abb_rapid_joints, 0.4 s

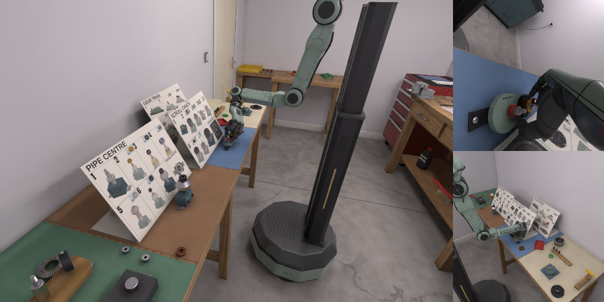R joints 6 6 84 47 -104 -147, 475 117 50, 35 39 -85, -72 70 3, 41, tips 19 15 142, 19 98 143, 8 52 89, -14 48 79. Torso joints 838. Base. Camera 95 1312 654, 28 -83 -49, -94 -33 3
MoveAbsJ [6.4,5.5,84.5,47.0,-103.6,-146.7], vmax, fine, tool0;
g_MoveTo 41.3;
Set_thumb [18.7,14.7,142.1];
Set_index [19.3,97.8,142.9];
Set_middle [8.0,52.2,89.1];
Set_ring [-13.7,48.3,79.5];
Set_torso [838.1];
Set_base [0.0,0.0,0.0];

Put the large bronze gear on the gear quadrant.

MoveAbsJ [7.0,4.9,87.9,47.6,-105.2,-144.3], vmax, fine, tool0;
g_MoveTo 41.8;
Set_thumb [19.5,14.1,142.4];
Set_index [19.1,97.9,143.0];
Set_middle [8.0,52.5,88.8];
Set_ring [-13.7,48.4,78.8];
